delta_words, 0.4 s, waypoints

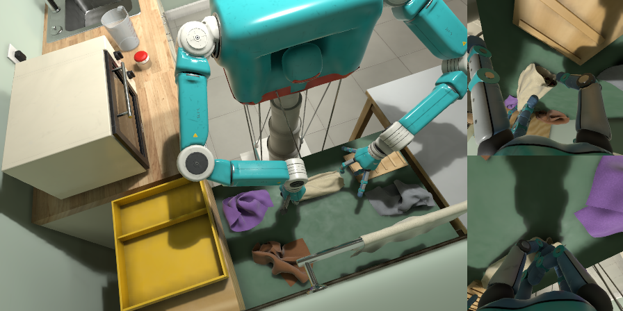R 75 975 332, 1 100 0, -36 0 93, 0, tips 0 -1 117, -17 0 78, 0 11 124, 11 0 101. L 285 960 411, -46 88 -12, 88 47 2, 44, tips 0 32 123, 96 0 109, 0 -25 123, -96 0 108. Base. Camera 1773, -12 88 46, 99 14 0

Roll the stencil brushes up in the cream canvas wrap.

R right 0t500503499i500500501m500490495r503500497 L left 2 down 10 tipaway 4 ccw 9 tipleft 5 close 16t500495501i500500499m500499501r499500500 B500500500
